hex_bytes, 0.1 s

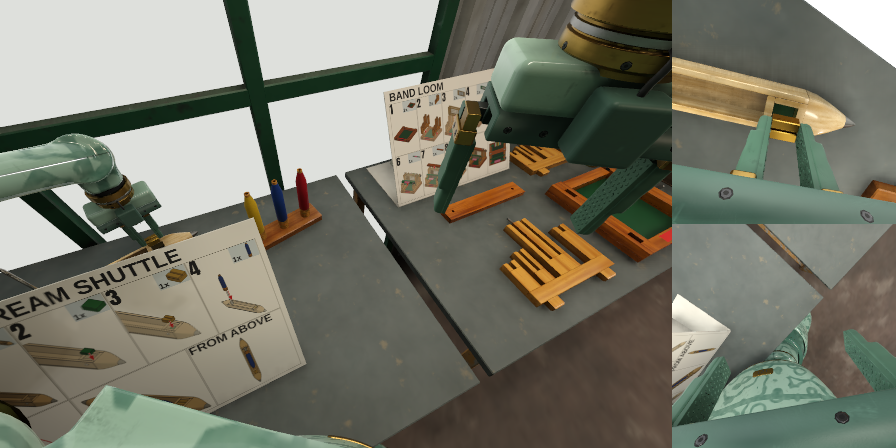R 157 175 168, 0 100 0, 98 0 -21, 110. L -420 488 375, 1 100 -1, 74 0 67, 25. Camera 1385, 0 76 64, 100 0 0

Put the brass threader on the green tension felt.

8008008008008008000008087FB80D7F9802801FFF
